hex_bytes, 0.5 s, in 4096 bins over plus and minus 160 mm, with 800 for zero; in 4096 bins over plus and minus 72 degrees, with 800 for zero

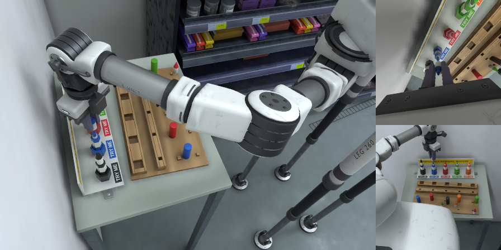R -165 620 417, 1 100 0, 46 0 89, 16. Base. Camera 776, 9 82 56, 99 -11 0

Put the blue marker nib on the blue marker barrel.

8237FA84A8018007E8EE3800800800
